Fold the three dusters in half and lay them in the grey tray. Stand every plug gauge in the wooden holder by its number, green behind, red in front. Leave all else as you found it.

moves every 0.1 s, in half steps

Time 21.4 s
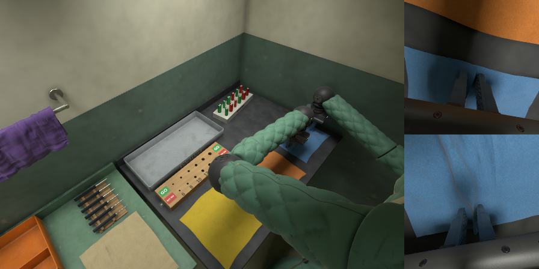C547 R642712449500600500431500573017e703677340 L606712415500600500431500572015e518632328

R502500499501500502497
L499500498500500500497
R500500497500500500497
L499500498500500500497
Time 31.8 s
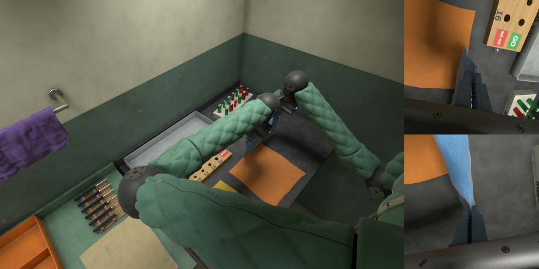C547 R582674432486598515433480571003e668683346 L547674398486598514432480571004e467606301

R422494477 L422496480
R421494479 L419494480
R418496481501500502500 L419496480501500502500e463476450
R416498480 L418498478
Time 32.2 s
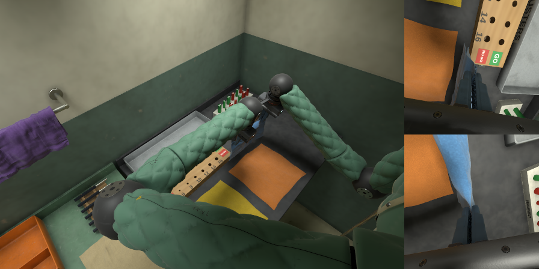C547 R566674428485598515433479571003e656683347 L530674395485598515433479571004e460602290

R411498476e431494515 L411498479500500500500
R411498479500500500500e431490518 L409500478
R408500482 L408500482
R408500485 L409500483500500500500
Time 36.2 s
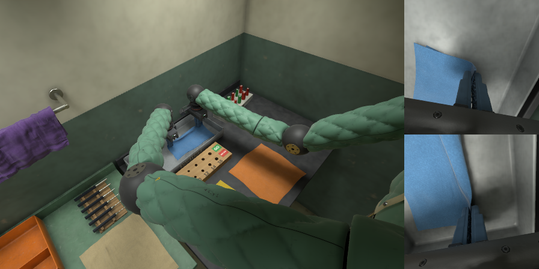C547 R491708456500600500431500573003e592653377 L456708423500600500431500572004e470606304

R504496502
hold
hold
hold
R501500502500500500537 L500498500500500500536
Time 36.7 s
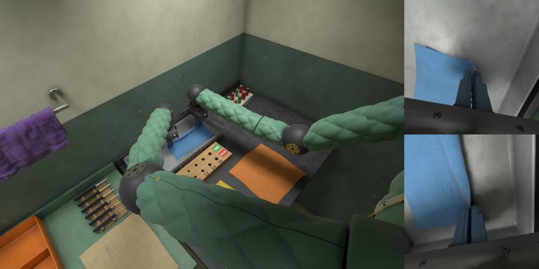C547 R491708457500600500431500573003e592653377 L456708423500600500431500572004e470606304

R498502504 L498500501
R497502505 L498502504
R497500505 L497500505
R497498505 L495498507
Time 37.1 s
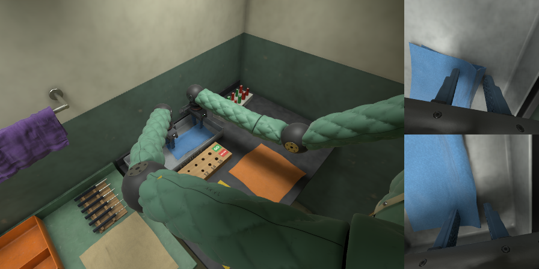C547 R490709458500600500431500573040e591651378 L455709424500600500431500573040e471607306

R495496507 L494496505
R494496505 L494494505
R494494505 L494494505
R495490507 L497490505
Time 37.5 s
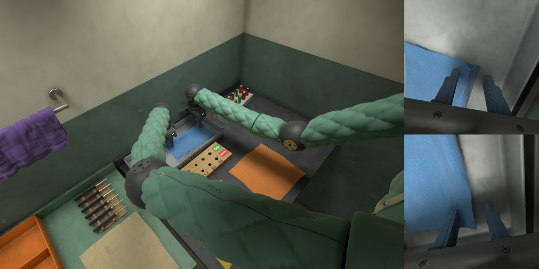C547 R489709459500600500431500573040e589649379 L453709425500600500431500572040e472607308

R497484505 L497486505
R500474503 L498472504
R500462500501500502500e489478520 L501460502
R502448496504500505500 L503448495504500505500
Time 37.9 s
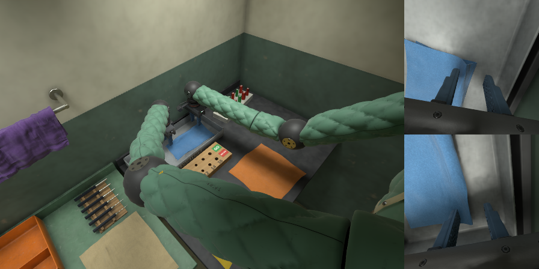C547 R488704460499600500431499573040e589648381 L452704427500600500431500572040e471605308

R508444488505500506500 L508442488508500506500
R513434481507500508500 L510432478508500506500e469476474
R514430477508500506500 L513428475508500506500e469472474
R511452482505500503500 L510450481
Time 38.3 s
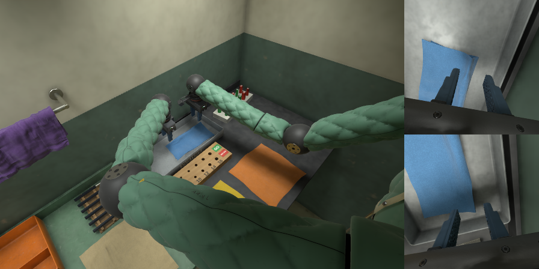C547 R490692457495600505431493572040e593653377 L454692423495600505431493572040e462598298

hold
hold
hold
hold
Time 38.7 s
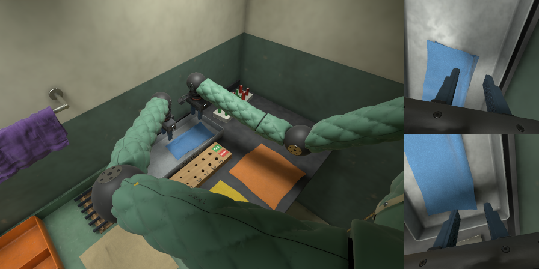C547 R490690457494600506431492572040e594654377 L454690423495600506431492572040e461597297

hold
R505494496 L506492498
R505494496 L507492499
hold
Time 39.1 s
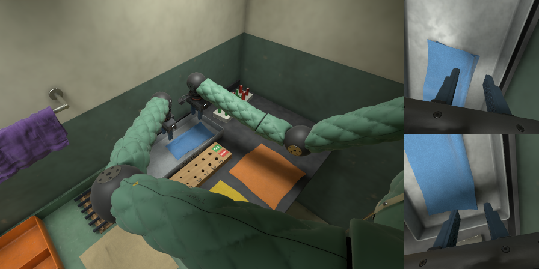C547 R490690456495600506431492572040e594654377 L455690422495600506431492572040e461597297

L504496502
hold
hold
R517494462501500502510 L516496460500500500510
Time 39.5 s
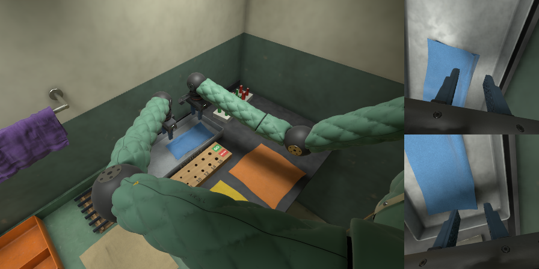C547 R490690456495600506431492572040e594654377 L455690423495600506431492572040e461597297

R531492423 L530492421501500502500
R537492399 L536492398e463504424
R534490399 L536490401501500502500
R534496402500500500500 L533496403
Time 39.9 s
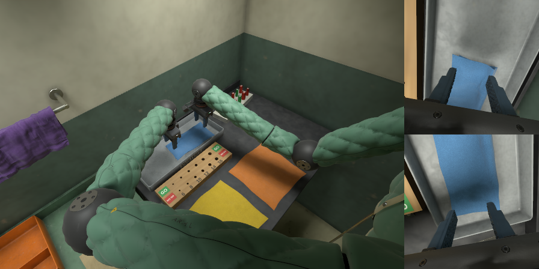C547 R496688439494600507431491572050e601664365 L461688406494600507431491572050e453596281

R534500405e531532447 L533500403
R534500407501500502500 L534500405500500500500
R534500407 L534498407
R534500402 L534500402e483498428
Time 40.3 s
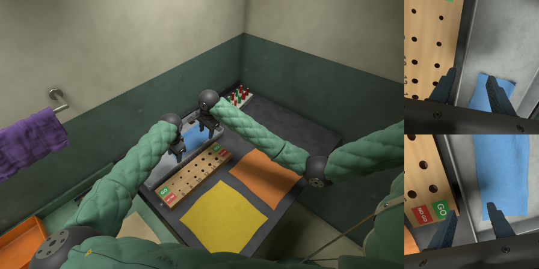C547 R502689422493599508431489572050e610672351 L466689388493600507431490572050e448597263

R530498400497500497500 L530498400499500498500
R524502400 L524500400
R523506395496500498500e530516464 L523506395496500498500
R523510395e542516482 L523508395496500498500
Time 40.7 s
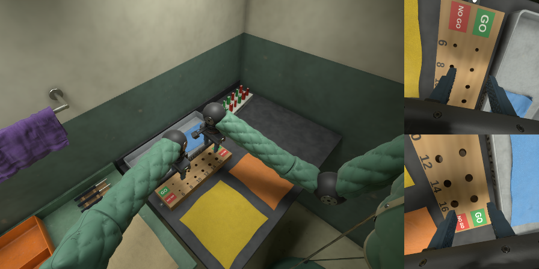C547 R508689399494600506431491572050e616678339 L472690365494600507431491572050e444595246

R526512398497500497500e536514474 L526510398497500497500
R527514400e526514451 L527514400497500497500
R530512403496500498500e523514444 L529514401497500497500
R535514406e528512444 L535514406496500498500
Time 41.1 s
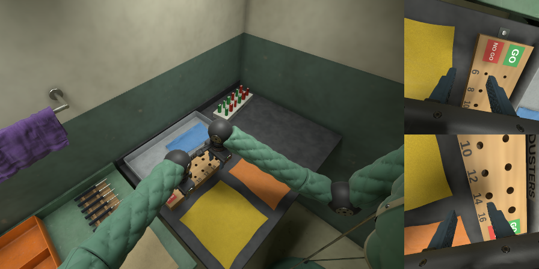C547 R513692378495600505431493572050e625681329 L477692344496600505431493572050e444594229

R540516415497500497500e532510448 L542514414
R549520418497500497500e541510449 L551516419497500497500
R552520426497500497500e543510452 L555522423496500495500
R556526428495500497500e545508445 L559526425496500495500
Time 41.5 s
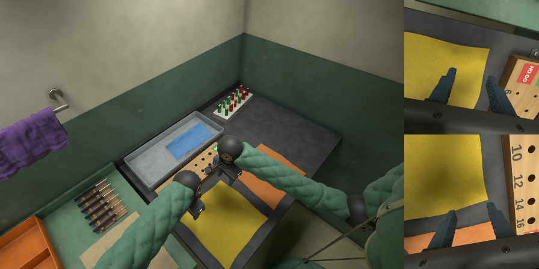C547 R520696363497600504431495572050e636684318 L485696329497600504431495572050e445595217

R556532430495500497500e543504431 L559530425495500497500
R559536431496500495500 L564536424
R557536435497500497500 L562536431496500498500
R540522458 L543522455497500497500
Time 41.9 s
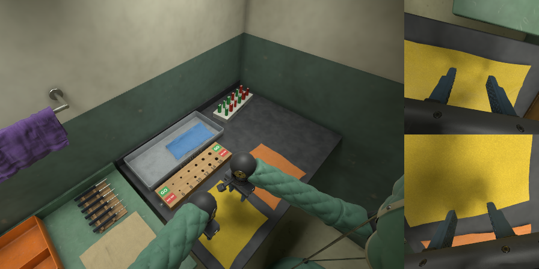C547 R533703347499600501431499572050e647685304 L499704312499600501431499572050e448598209

R518508484499500498500
hold
L500500503
hold
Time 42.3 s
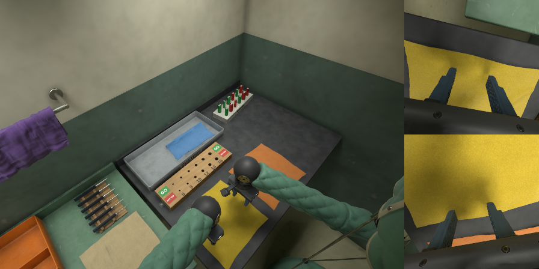C547 R535705345500600500431500573050e649685303 L500705310500600500431500572050e448599208

hold
hold
L504498499
hold
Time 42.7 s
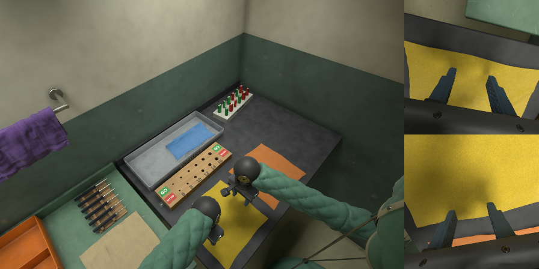C547 R535705345500600500431500573050e649685303 L501705310500600500431500572050e448599208

hold
hold
R500520503 L498516504
R497538505 L495532507
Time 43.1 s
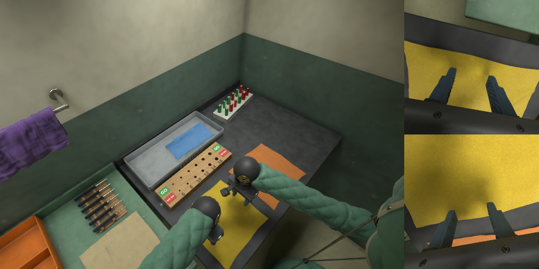C547 R535706345500600500431500573050e649685303 L500706310500600500431500572050e448600209

R498538504 L497534505e502512514
R500522503 L500522503e501506510
R503512500 L502512499e500502506
R503506500 L504506499
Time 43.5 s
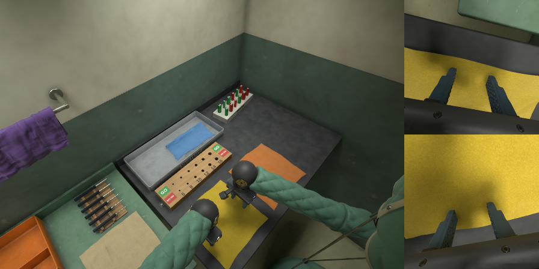C547 R534712346500600500431500572050e650685303 L499712311500600500431500572050e449601211

hold
hold
R503504500500500500497 L504502499500500500497
hold
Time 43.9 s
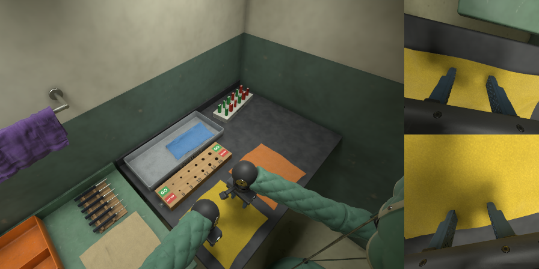C547 R534712346500600500431500572050e650685303 L499712311500600500431500572050e449602211

hold
L503502500499500498497
R503504500498500501497
L503502500500500500497
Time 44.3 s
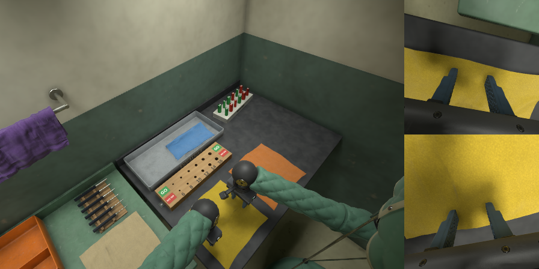C547 R534712346500600500431500572046e650685303 L499712311500600500431500572044e449602211

R503504500500500500497
L503502497500500500497
R503504497500500500497
L503502497502500499497
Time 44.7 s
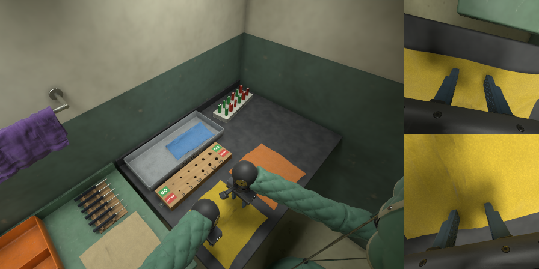C547 R534712346500600500431500573042e650685303 L499712311500600500431500572040e449602211

R504504499500500500497
L504502499499500498497
R503504500500500500497
L504502499500500500497
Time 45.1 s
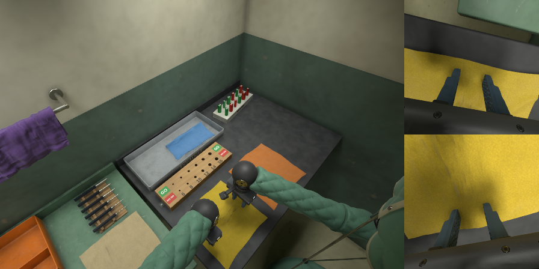C547 R534712346500600500431500572038e650685303 L499712311500600500431500572037e449602211

R503504500498500501497
L503502497500500500497
R503504500500500500497
L504502499499500498497
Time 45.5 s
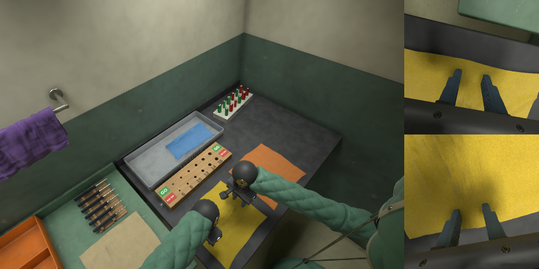C547 R534712346500600500431500572034e650685303 L499712311500600500431500573031e449602211

R503504500500500500497
L504502499500500500497
R503504500500500500497
L503502497500500500497
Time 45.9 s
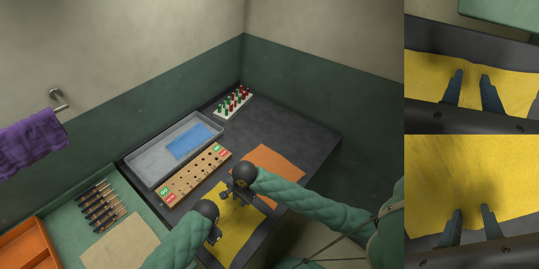C547 R534712346500600500431500573031e650685303 L499712311500600500431500573026e449602211

R503504497500500500497
L504502499499500498497
R503504500498500501497
L503502497500500500497
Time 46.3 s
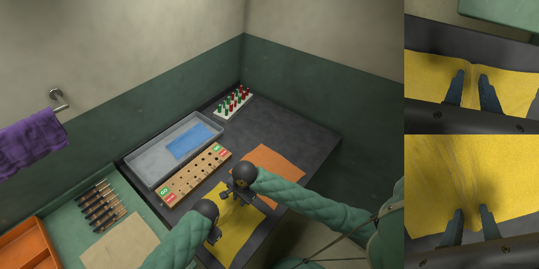C547 R534712346500600500431500573027e650685303 L499712311500600500431500573022e449602211

R503504500500500500497
L503502497500498500497
R504504499500500500497
L503502500499500498497
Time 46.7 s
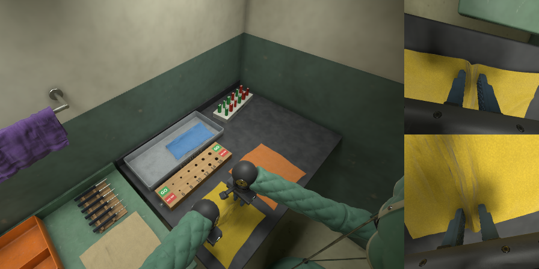C547 R534712346500600500431500573023e650685302 L499712311500600500431500572018e449602211

R503504500500500500497
Re498500510 L504502499500500500497
R503504500500500500497
L503502497500500500497
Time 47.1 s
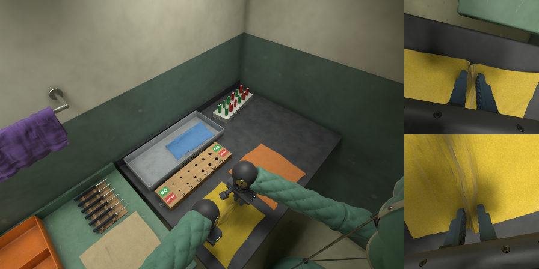C547 R534712346500600500431500572019e650685303 L499712311500600500431500572013e449602211

R503504500498500501497
L503502497499500498497
R503504500500500500497
L504502499500500500497
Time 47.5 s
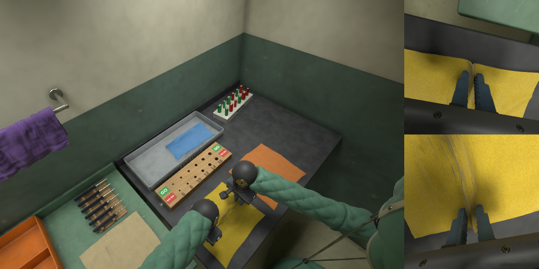C547 R534712346500600500431500572015e650685303 L499712311500600500431500572006e449602211

R504504499500500500497
L503502497500500500497
R504504499500500500497
hold
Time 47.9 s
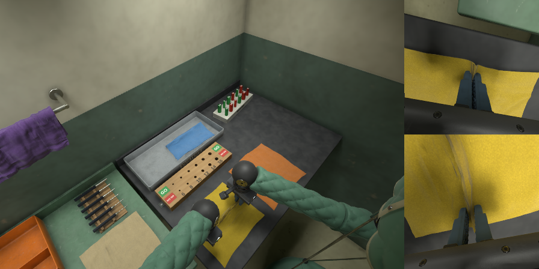C547 R534712346500600500431500572011e650685303 L499712311500600500431500573003e449602211

R503504500500500500497
hold
R503504500500500500497 L504502499499500498508
hold
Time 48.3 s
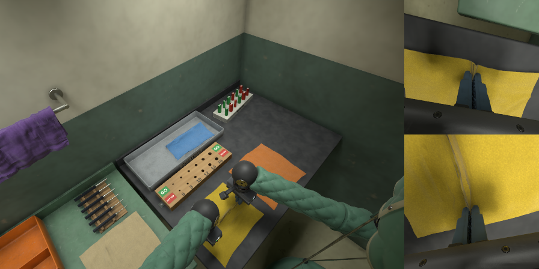C547 R534712346500600500431500572003e650685303 L499712311500600500431500572003e449602211

hold
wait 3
R503486497 L502484499500500500490
R503468497 L503466500
R503454497 L500454503
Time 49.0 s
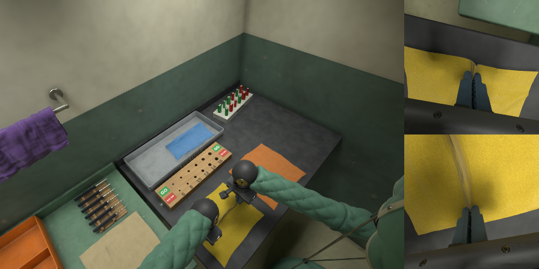C547 R534710345500600500431500572003e649685303 L499709311500600500431500572003e448600210

R503452500 L500452503
R503452500503500503500e487500509 L500452503503500503500
R501452502505500506500e489500512 L500452503505500506500
R501454504507500508500e491500511 L498454504508500506500
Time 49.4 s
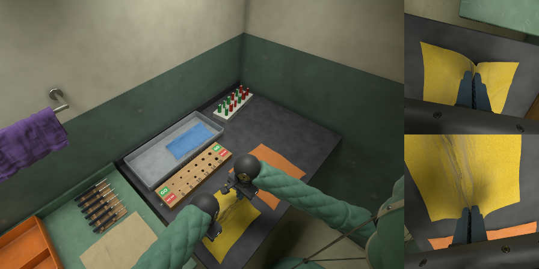C547 R534700346498600502431497572003e648685304 L499700312498600502431498572003e447597208

R497454505507500508500e488500510 L497452505508500506500
R495454507507500508500 L497454508507500508500
R494454508509500508500 L495454510508500509500
R490454513509500508500 L492456512508500509500
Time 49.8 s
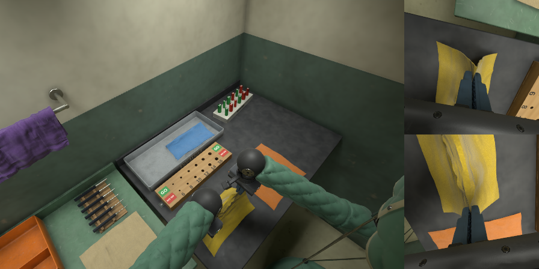C547 R533691347493599507431490572003e647685305 L498691313493600507431490572003e447593205

R487456516509500508500 L488456513509500508500
R483454523509500511500 L483454520511500509500
R478456527509500511500e471500530 L477454528511500509500e493480501
R473456533511500509500e465498536 L472456535509500511500e492480509
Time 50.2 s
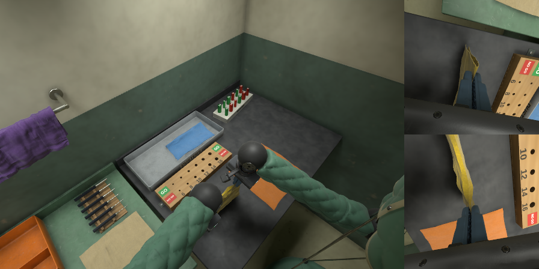C547 R530683350487598513432482571003e644685309 L494683316488598513432482571003e446590204

R472460535509500508500e462496535 L472460535508500509500
R481472524 L481472524507500508500
R494488508503500503500 L497488508503500503500
hold
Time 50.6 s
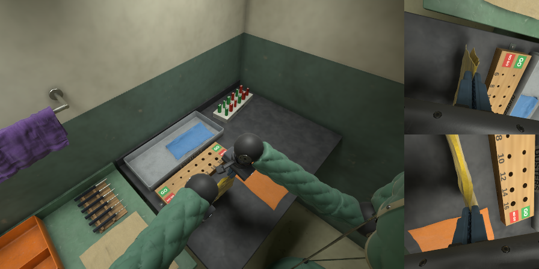C547 R524677356483597518433475570003e640684313 L489677322483597518433475570003e445587205

hold
R504498499
hold
R503500503 L501500502
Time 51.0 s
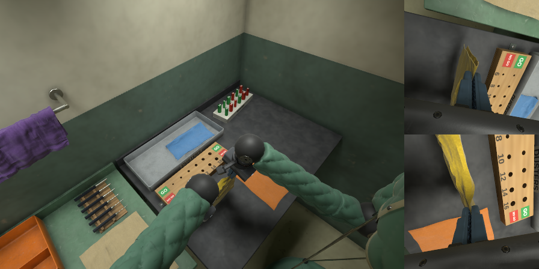C547 R525677356483597518433475570003e640684313 L489677322483597518433475570003e445587205

R503502503 L503500503
hold
hold
hold
